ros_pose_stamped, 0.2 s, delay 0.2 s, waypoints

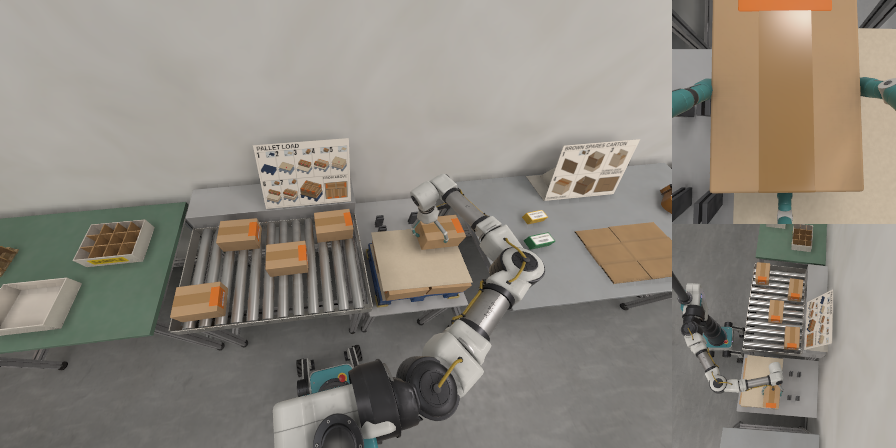R 553 -564 117, -4 -41 -91, -82 54 -20, 123, tips 0 -70 199, 63 37 200, -52 31 200. Base. Head -12 57. Camera 81 -27 1065, 53 -11 -84, -21 -98 -1
pose: {position: {x: 0.5526, y: -0.5645, z: 0.1166}, orientation: {x: 0.448, y: -0.869, z: 0.174, w: 0.115}}
gripper: {position: 0.1226}
thumb: {thumb_x: 0.0000, thumb_y: -0.0698, thumb_z: 0.1991}
index: {index_x: 0.0625, index_y: 0.0370, index_z: 0.1999}
middle: {middle_x: -0.0519, middle_y: 0.0311, middle_z: 0.1999}
base: {forward: 0.0000, left: 0.0000, turn_left: 0.000}
head: {pan: -0.209, tilt: 0.993}

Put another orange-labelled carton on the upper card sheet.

pose: {position: {x: 0.5528, y: -0.5656, z: 0.1060}, orientation: {x: 0.447, y: -0.869, z: 0.180, w: 0.115}}
gripper: {position: 0.1251}
thumb: {thumb_x: 0.0000, thumb_y: -0.0709, thumb_z: 0.1992}
index: {index_x: 0.0637, index_y: 0.0371, index_z: 0.1999}
middle: {middle_x: -0.0531, middle_y: 0.0312, middle_z: 0.1999}
base: {forward: 0.0001, left: 0.0004, turn_left: 0.000}
head: {pan: -0.197, tilt: 0.994}
